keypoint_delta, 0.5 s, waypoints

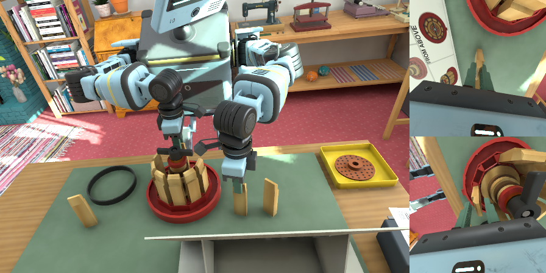R -136 500 616, -1 100 1, -3 1 -100, 30. L 28 516 455, 0 100 0, 29 0 96, 10. Base. Camera 644, -7 60 79, 99 12 0

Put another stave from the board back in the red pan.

R495456496499501501500501501 L500498500497501490503501509 B500500500
